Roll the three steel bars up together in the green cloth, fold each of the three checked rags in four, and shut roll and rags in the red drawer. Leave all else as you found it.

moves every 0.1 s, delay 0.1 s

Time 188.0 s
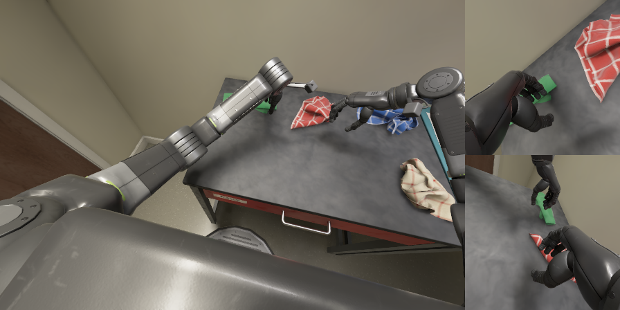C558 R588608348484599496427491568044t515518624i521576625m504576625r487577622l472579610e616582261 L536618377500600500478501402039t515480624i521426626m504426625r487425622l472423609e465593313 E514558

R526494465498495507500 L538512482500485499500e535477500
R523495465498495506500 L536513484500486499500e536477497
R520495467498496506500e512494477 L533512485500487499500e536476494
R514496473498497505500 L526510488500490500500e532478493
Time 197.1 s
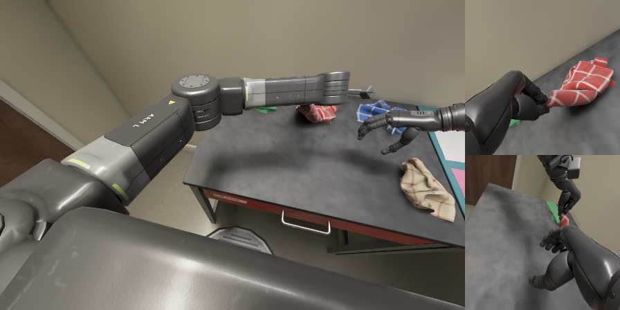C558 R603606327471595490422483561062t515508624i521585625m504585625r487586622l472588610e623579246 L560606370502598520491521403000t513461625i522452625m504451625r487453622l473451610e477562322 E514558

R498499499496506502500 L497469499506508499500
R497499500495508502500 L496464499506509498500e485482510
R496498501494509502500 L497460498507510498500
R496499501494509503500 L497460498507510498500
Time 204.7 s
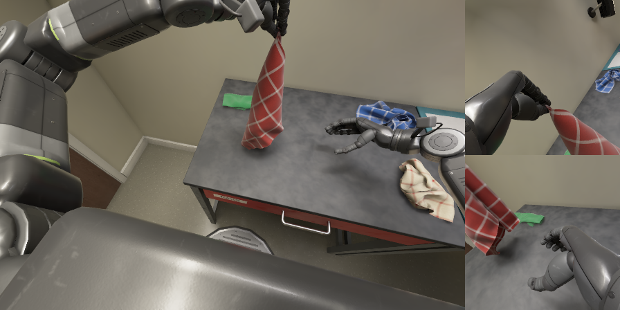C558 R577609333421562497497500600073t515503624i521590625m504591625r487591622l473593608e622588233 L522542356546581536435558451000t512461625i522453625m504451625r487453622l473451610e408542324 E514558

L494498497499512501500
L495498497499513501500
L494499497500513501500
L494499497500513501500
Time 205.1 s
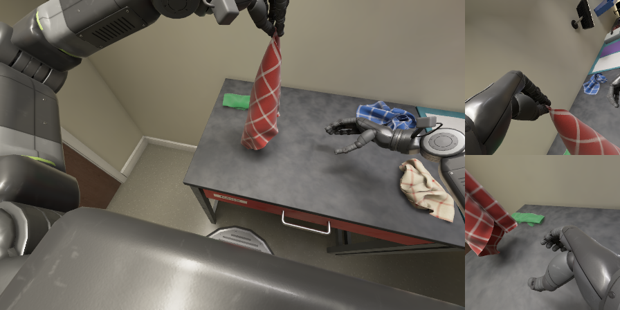C558 R577609333421562497497500600073t515503624i521590625m504591625r487591622l473593608e623588233 L520542354550582527427557462000t512461625i522453625m504451625r487453622l473451610e405541322 E514558

L494499497500513501500
L495498497499512501500
L495498497500512501500
L495497496500513501500
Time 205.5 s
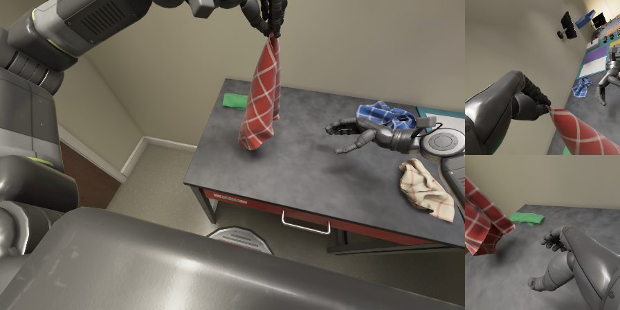C558 R577609333421562497497500600073t515503624i521590625m504591625r487591622l473593608e623588233 L518542353552583519421556474000t512461625i522453624m504451625r487453622l473451610e403542321 E514558

L495498496500513501500
L495499497500513501500
L495499497500513501500
L495498497500513501500
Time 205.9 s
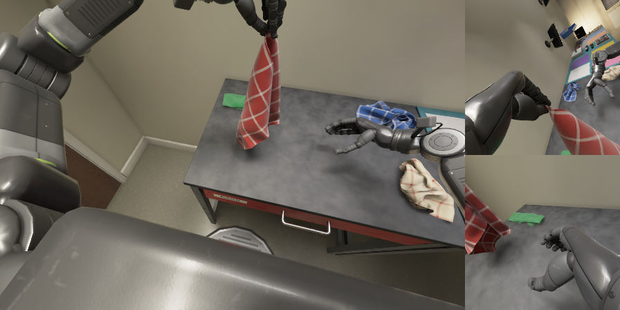C558 R577609333421562497497500600073t515503624i521590625m504591625r487591622l473593608e623588233 L517541352554584510417555488000t511461625i522453624m504450625r487453622l473451610e404545321 E514558

L495498497500512502500
L495498497500512502500
L495498497500512502500
L495499496499513501500
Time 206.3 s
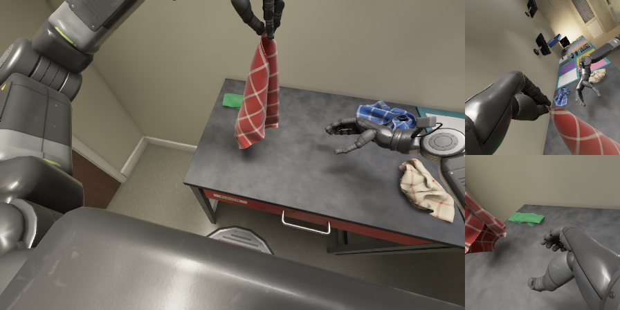C558 R577609333421562497497500600073t515503624i521590625m504591625r487591622l473593608e623588233 L515541351553585501415553501000t511461625i522453624m504450625r487453622l473451610e407548323 E514558

L495499497499513501500e510501505
L496498497500513501500
L496498497500512502500
L496498497500511502500
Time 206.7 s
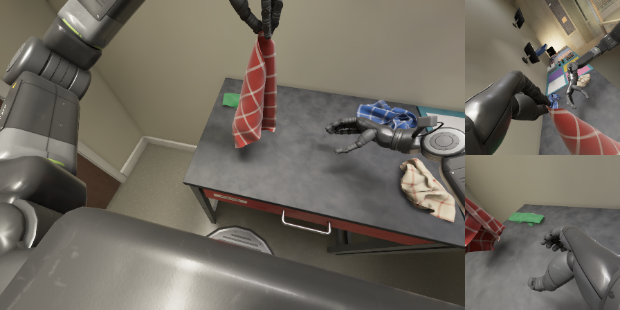C558 R577609333421562497497501600073t515503624i521590625m504591625r487591622l473593608e623587232 L514540349551586492416552515000t511461625i522453624m504450625r487453622l473451610e411548325 E514558

L496498497500510501500
L496498497500508501500
L497499497500506501500
L498499498500504501500
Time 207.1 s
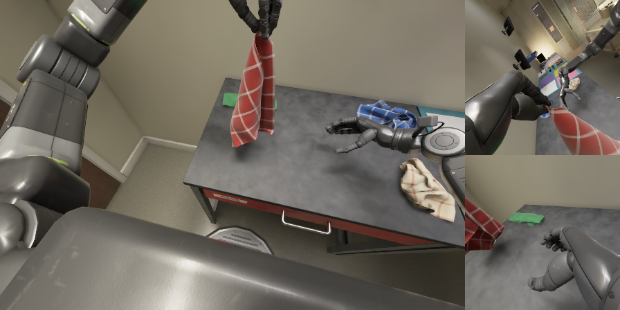C558 R577609333421562497497500600073t515503624i521590625m504591625r487591622l473593608e623587232 L513540348548587486417550525000t511461625i521454624m504450625r487453622l473451610e415548326 E514558

hold
hold
hold
hold
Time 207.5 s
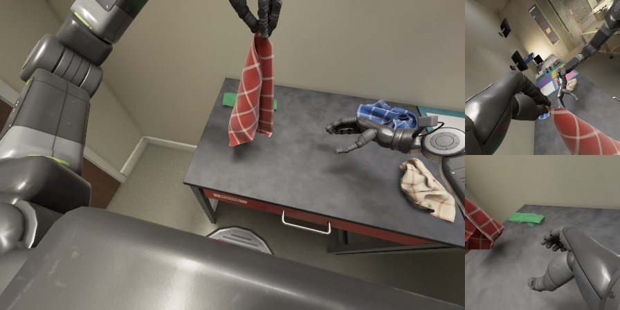C558 R577609333421562497497500600073t515503624i521590625m504591625r487591622l473593608e623587232 L513540348547587485418550527000t511461625i521454624m504450625r487453622l473451610e416548327 E514558

hold
hold
hold
hold
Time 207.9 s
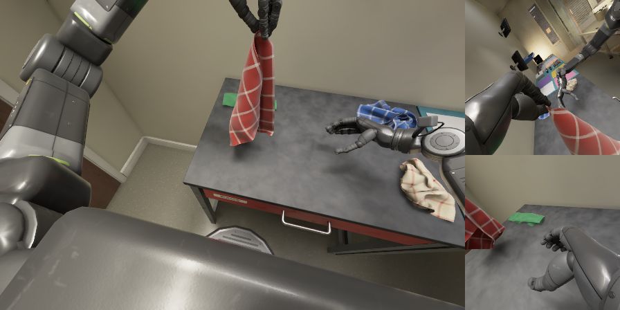C558 R577609333421562497497500600073t515503624i521590625m504591625r487591622l473593608e623587232 L513540348547587485418550527000t511461625i521454624m504450625r487453622l473451610e416548327 E514558

hold
L498499499
hold
hold
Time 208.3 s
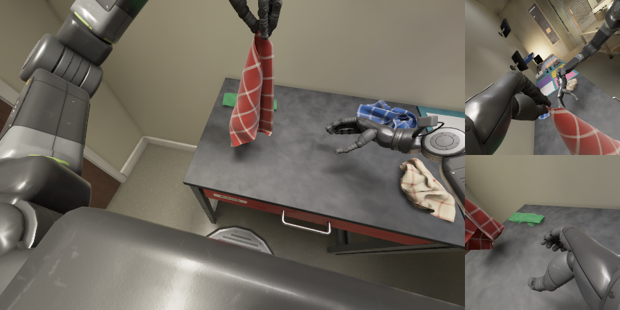C558 R577609333421562497497500600073t515503624i521590625m504591625r487591622l473593608e623587232 L512540348547587485418550527000t511461625i521454624m504450625r487453622l473451610e416548327 E514558

hold
hold
hold
hold
R492498501500500502500t500506500i500495500m500495500r500495500l500493501
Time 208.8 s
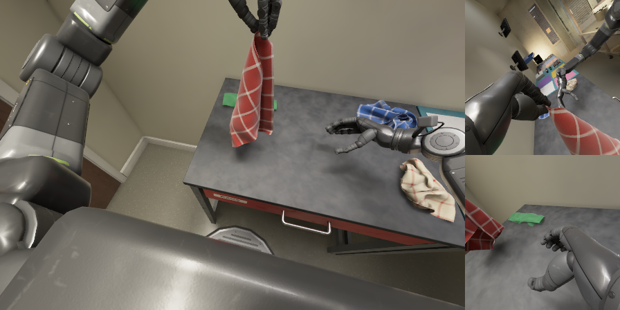C558 R577609333421562497497500600073t515503624i521590625m504591625r487591622l473593608e623587232 L512540348547587485418550527000t511461625i521454624m504450625r487453622l473451610e416548327 E514558

R484497502500501504500m500490500l500492501
R473496503501502506500t500506500i500495500m500495500r500495500l500493501
R468495504501504507500t500505500i500495500m500495500r500495500l500496500
R464496505500504508500t500501500i500499500m499500500r500495500
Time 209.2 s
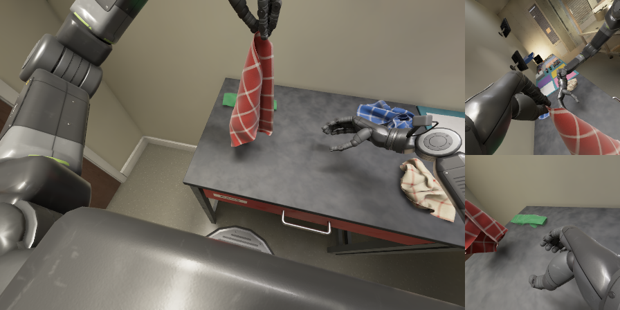C558 R572608334419558498498500600061t515509624i521586625m504583625r487586622l473585609e622589233 L512540348547587485418550527000t511461625i521454624m504450625r487453622l473451610e416548327 E514558

R463497505500504509500t500505500i500497500m500498500r500496500
R463498505500504509500t500502500i500498500m500498500
R464498506500504509500t500505500i500497500m500499500
R464499507501503509500t501512499i500493500m500496500
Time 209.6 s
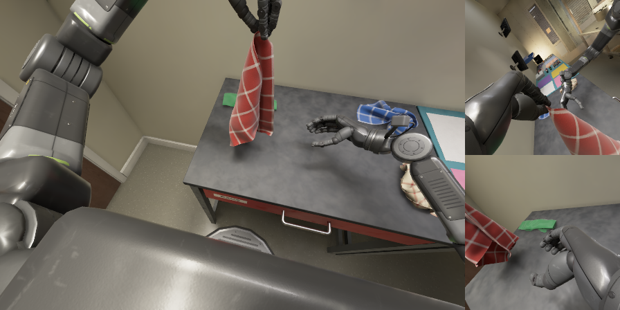C558 R559607336413549503503500600055t515513624i521582625m504582625r487581622l473583609e618594235 L512540348547587485418550527000t511461625i521454624m504450625r487453622l473451610e416548327 E514558

R465500507501503510500t500503500i500498500m500499500
R466502507501502509500t500497500i500501500e486515509
R470501506501502508500i500503500
R476501505501502506500
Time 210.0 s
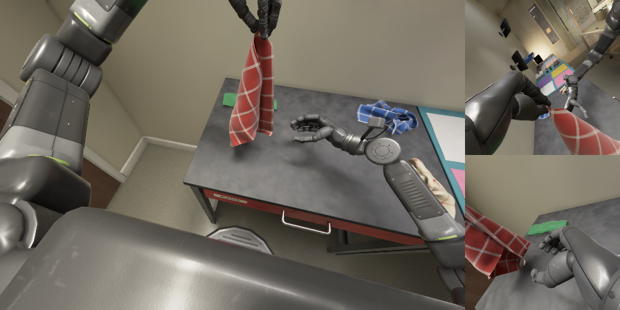C558 R545607339408538507507500600047t515518624i521579625m504580625r487581622l473583609e613600238 L512540348547587485418550527000t511461625i521454624m504450625r487453622l473451610e416548327 E514558

R482500503500502505500
R490500502500501503500
hold
hold
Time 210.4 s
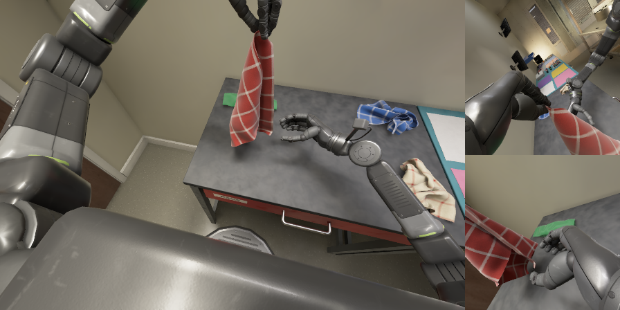C558 R538607341405531508509500600052t515514624i521580625m504580625r487581622l473583609e609603240 L512540348547587485418550527000t511461625i521454624m504450625r487453622l473451610e416548327 E514558

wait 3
R500499499
R501500499
hold
hold
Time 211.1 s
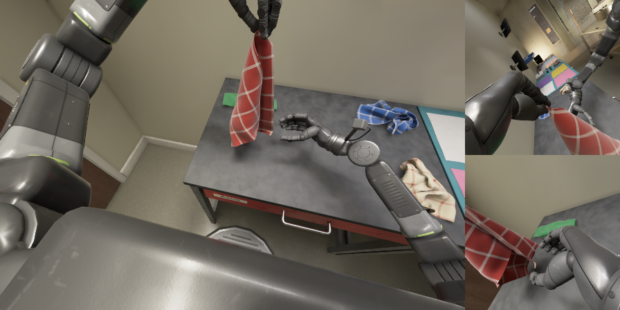C558 R538607341405531509509500600052t515514624i521580625m504580625r487581622l473583609e609603240 L512540348547587485418550527000t511461625i521454624m504450625r487453622l473451610e416548327 E514558

hold
hold
R495499500
R491501501
R485502503
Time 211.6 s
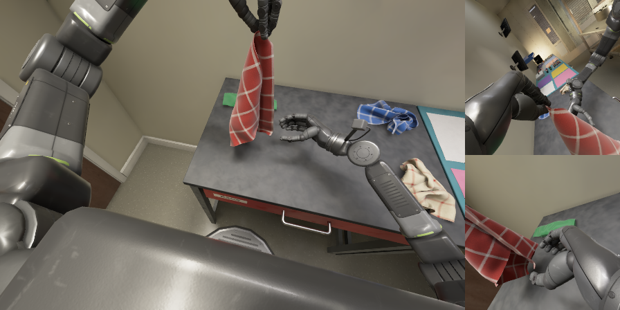C558 R537607341405531509509500600052t515514624i521580625m504580625r487581622l473583609e609603240 L512540348547587485418550527000t511461625i521454624m504450625r487453622l473451610e416548327 E514558

R482503505
R480503505
R481504505
R484504504
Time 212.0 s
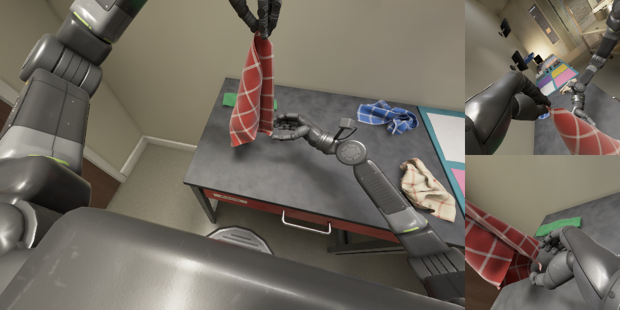C558 R531609343405531508509500600052t515514624i521580625m504580625r487581622l473583609e606605243 L512540348547587485418550527000t511461625i521454624m504450625r487453622l473451610e416548327 E514558

R489502503
R494500501
hold
hold
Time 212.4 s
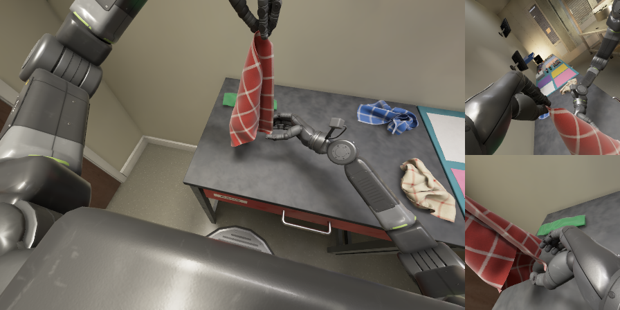C558 R527610344405531509509500600052t515514624i521580625m504580625r487581622l473583609e603607245 L512540348547587485418550527000t511461625i521454624m504450625r487453622l473451610e416548327 E514558

hold
Rt500505500i500495500m500495500r500495500l500494500
hold
Rt500505500i500495500m500495500r500495500l500495500
Rt500504500i500495500m500495500r500495500l500495500
Rt500504500i500495500m500495500r500495500l500495500
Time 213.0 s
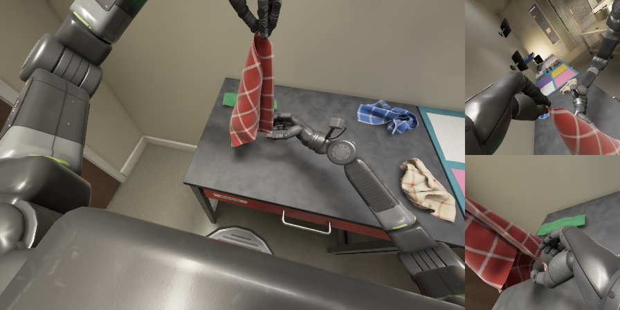C558 R527610344405531509509500600043t515518624i521576625m504575625r488577622l473577609e603607245 L512540348547587485418550527000t511461625i521454624m504450625r487453622l473451610e416548327 E514558

Ri500495500m500495500r500495500l500495500
Rt500503500i500495500m500495500r500495500l500495500
Rt500503500i500495500m500495500r500495500l500495500
Rt500504500i500495500m500495500r500495500l500495500
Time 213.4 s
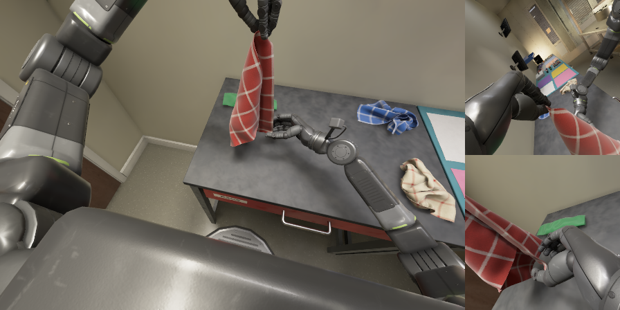C558 R527610344405531509509500600033t515522624i521570625m504569625r488570622l473571609e603607245 L512540348547587485418550527000t511461625i521454624m504450625r487453622l473451610e416548327 E514558

Rt500504500i500495500m500495500r500495500l500495500
Rt500504500i500495500m500495500r500495500l500495500
Rt500504500i500495500m500495500r500495500l500495500
Rt500504500i500495500m500495500r500495500l500495500
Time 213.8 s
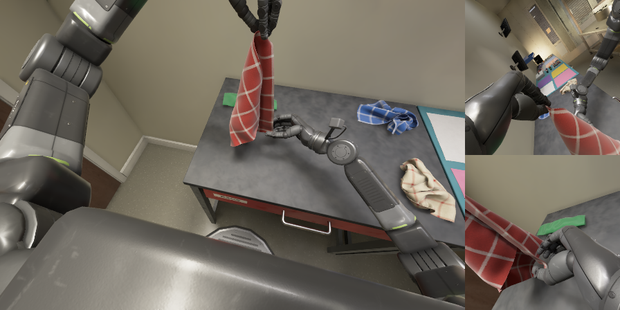C558 R527610344405531509509500600023t515526624i521563625m504563625r488564622l472565609e603607245 L512540348547587485418550527000t511461625i521454624m504450625r487453622l473451610e416548327 E514558

Rt500504500i500495500m500495500r500495500l500495500
Rt499504500i500495500m500495500r500495500l500495500
Rt499505500i500495500m500495500r500495500l500495500
Rt500505500i500494500m500495500r500495500l500495500
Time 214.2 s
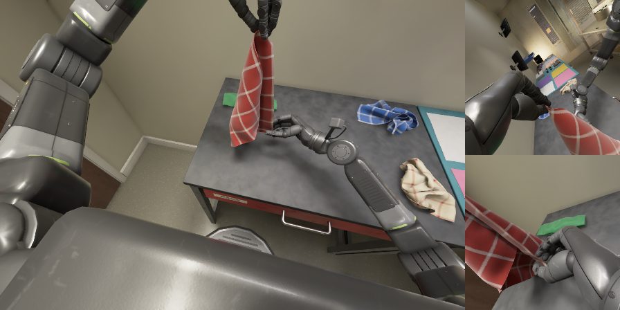C558 R527610344405531509509500600012t515531624i521557626m504557625r488558622l472558609e603607245 L512540348547587485418550527000t511461625i521454624m504450625r487453622l473451610e416548327 E514558

Rt500505500i500494500m500495500r500495500l500495500
Rt500505500i500494499m500495500r500495500l500495500
Rt500505500i500494498m500495500r500495500l500495500
Rt500505500m500495500r500495500
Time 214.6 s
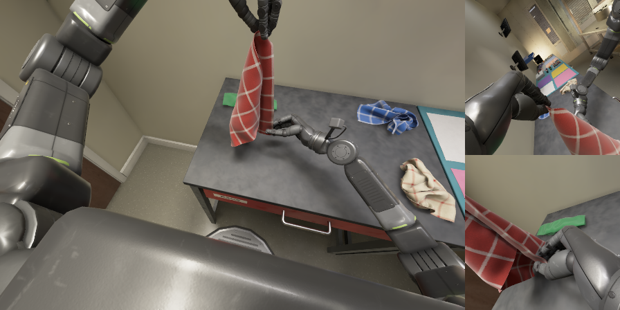C558 R527610344405531509509500600000t515536624i521551626m504551626r487552622l472552609e603607245 L512540348547587485418550527000t511461625i521454624m504450625r487453622l473451610e416548327 E514558

Rt500507500
Rt501510497i499496499m500496498
Rt502519493i499490496m501493496
Rt503525490i498486494m501491495
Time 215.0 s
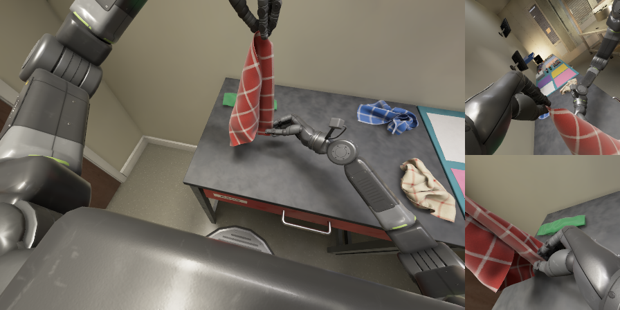C558 R527610344405531509509500600000t515536626i521551626m504550627r487547622l472549609e603607245 L512540348547587485418550527000t511461625i521454624m504450625r487453622l473451610e416548327 E514558

hold
hold
hold
hold
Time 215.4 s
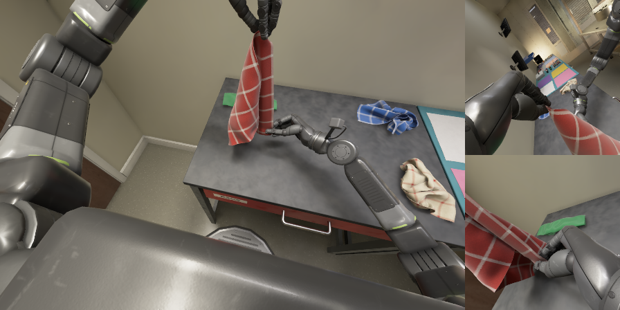C558 R527610344405531509509500600000t514537625i517549625m504550627r487547622l472549609e603607245 L512540348547587485418550527000t511461625i521454624m504450625r487453622l473451610e416548327 E514558

hold
hold
hold
hold
hold
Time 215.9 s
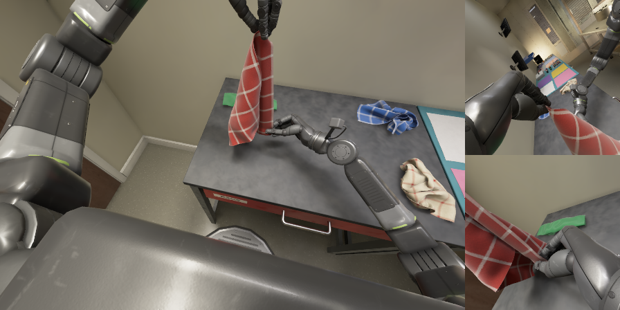C558 R527610344405531509509500600000t513537625i517549625m504550627r487547622l472549609e603607245 L512540348547587485418550527000t511461625i521454624m504450625r487453622l473451610e416548327 E514558

hold
R504494498501500498500 L497499500
R509488498502500495500 L494500502502500500500
R515481498504501492500 L489501504503500501500
R518477498505501491500 L486502504504500501500
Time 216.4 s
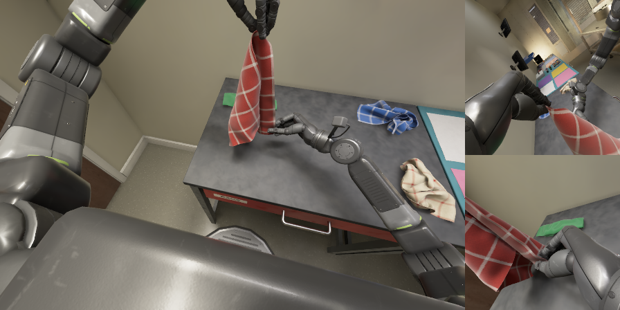C558 R529608344407535509509498600000t513537625i517549625m504550627r487547622l472549609e605606245 L511540349547587486418549528000t511461625i521454624m504450625r487453622l473451610e416548326 E514558

R519474498506501490500 L485503505505500501500
R518473499506500490500 L485503506505500501500
R516473500506500489500 L485504507505500502500
R516473501506500489500 L484504507506499502500
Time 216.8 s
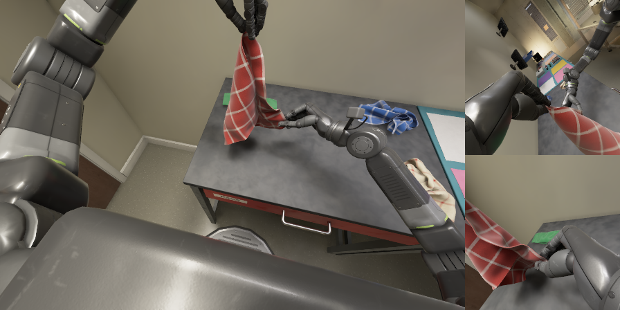C558 R536599344412545513509490599000t513537625i517549625m504550627r487547622l472549609e610600245 L506541352546588491417547531000t511460625i521454624m504450625r487453622l473451610e413548325 E514558

R514472501506501489500 L485505507507499502500e490496496
R513472502505501489500 L485505507508499502500
R512471502505501489500 L485505508508499503500
R512471503505501489500 L485506509509499503500
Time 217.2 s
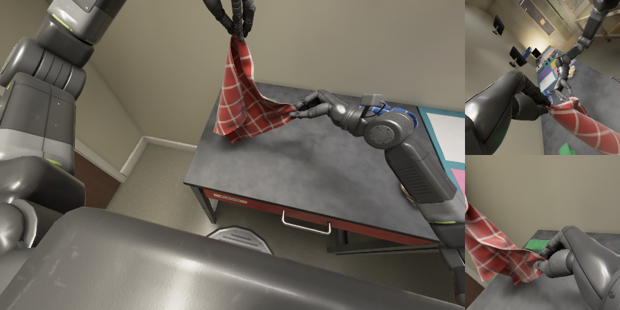C558 R542590345419557518508481598000t513537625i517549625m504550627r487547622l472549609e615594247 L500544355544590500415541534000t511460625i522454624m504450625r487453622l473451610e409548324 E514558

R511471503505501489500 L485506510509499502500
R509472504505501489500 L485507510509500502500
R508472505505501489500 L486507509508500502500
R506472505506501489500 L487507509508499503500
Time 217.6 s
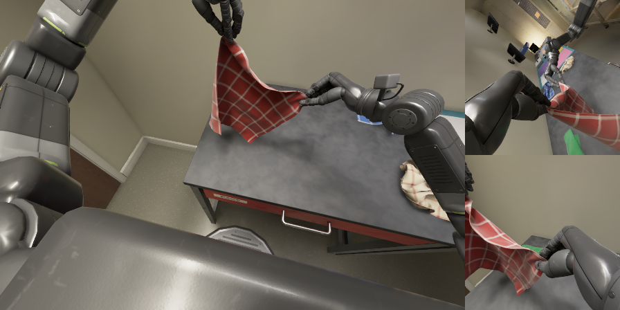C558 R546580347429566523507474596000t513537625i517549625m504550627r487547622l472549609e617588251 L494547359541591510414535537000t511460625i522453624m504450626r487453622l473451610e406548322 E514558

R504472505506502489500 L487507509509498503500
R501473505506503489500 L488507509510498503500
R500474506506503490500 L488507508510498502500
R500474506506503490500 L489507508510498502500
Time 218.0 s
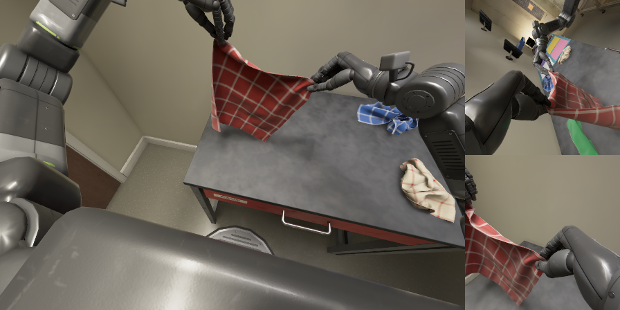C558 R548570350439574530505466594000t513537625i517549625m504550627r487547622l472549609e618583257 L490550364537590521412527539000t511460625i522453624m504450626r487453622l473451610e403549320 E514558

R501474506506503490500 L489507508510498503500
R501474505506503490500 L490507508510498503500
R501476505506503490500 L491507507509498503500
R500479504505502491500 L492506506508499502500
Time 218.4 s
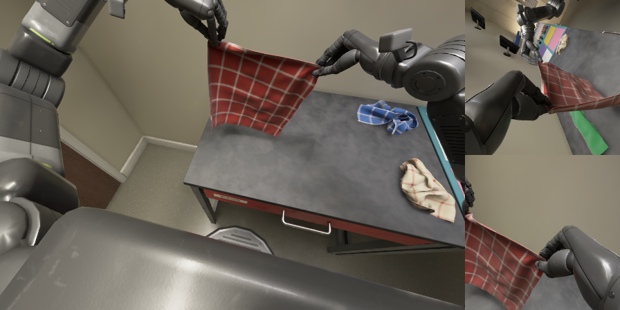C558 R549561353450578538504458591000t513537625i517549625m504550627r487547622l472549609e617578263 L485553368533588534410519540000t511460625i522453624m504450626r487453622l473451610e400549318 E514558

R500483503504502493500 L494504505506499501500
R500487502503501495500 L495503504505499501500
R500492501502501497500
hold
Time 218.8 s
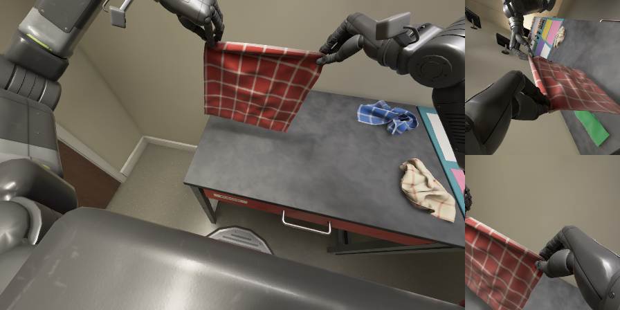C558 R549555354458580543502454589000t513537625i517549625m504550627r487547622l472549609e616574267 L483555370532586541409514540000t511460625i522453624m504450626r487453622l473451610e398550317 E514558

hold
hold
hold
hold
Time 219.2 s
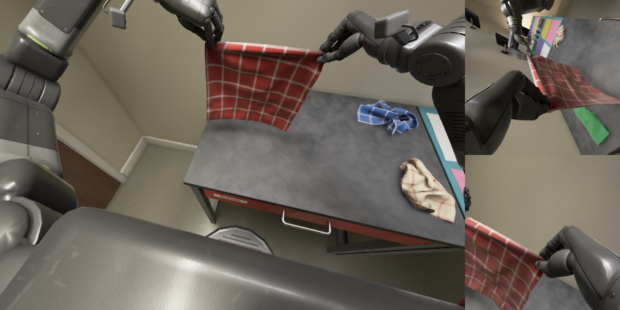C558 R549555355459580543502453588000t514537625i517549625m504550627r487547622l472549609e616573268 L483555370531586541409514540000t511459625i522453624m504450626r487453622l473451610e397550317 E514558

hold
hold
hold
hold
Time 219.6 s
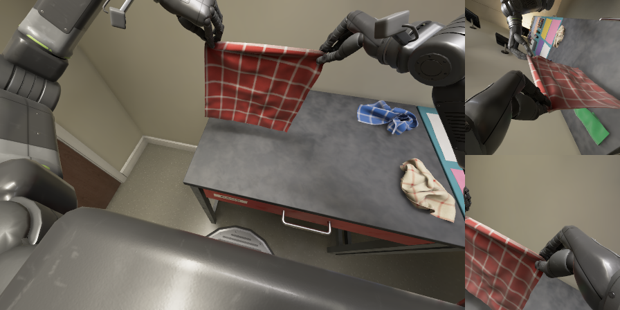C558 R549555355459580543502453588000t514537625i517549625m504550627r487547622l472549609e616574268 L483555370531586541409514540000t511459625i522453624m504450626r487453622l473451610e397550317 E514558

hold
hold
hold
hold
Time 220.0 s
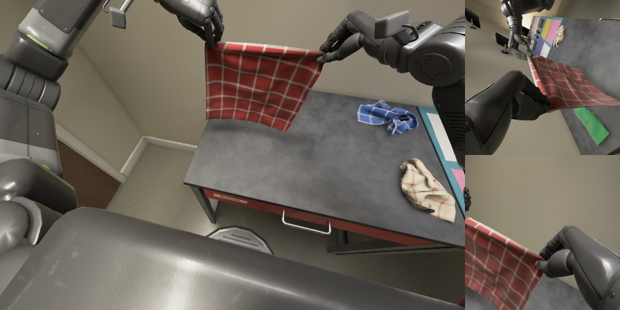C558 R549555355459580543502453588000t514537625i517549625m504550627r487547622l472549609e616574268 L483555370531586541409514540000t511459625i522453624m504450626r487453622l473451610e397550317 E514558

hold
hold
hold
hold
